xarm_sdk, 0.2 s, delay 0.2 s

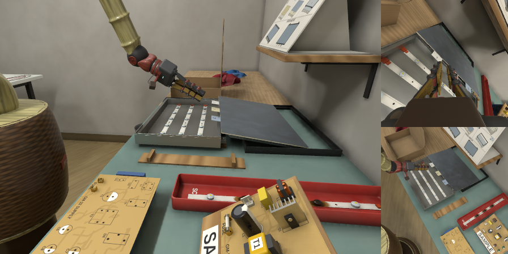R 695 106 87, 79 -35 -50, 12 -71 69, 13. Base. Camera 455 -744 300, 22 90 -37, 97 -24 0
arm.set_servo_cartesian([695.1, 106.1, 87.1, 125.7, -31.5, 45.8])
arm.set_gripper_position(82)
base.move(0.0, 0.0, 0.0)

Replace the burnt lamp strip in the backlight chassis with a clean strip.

arm.set_servo_cartesian([703.7, 117.0, 82.3, 105.6, -6.5, 67.6])
base.move(0.0, 0.1, 0.0)
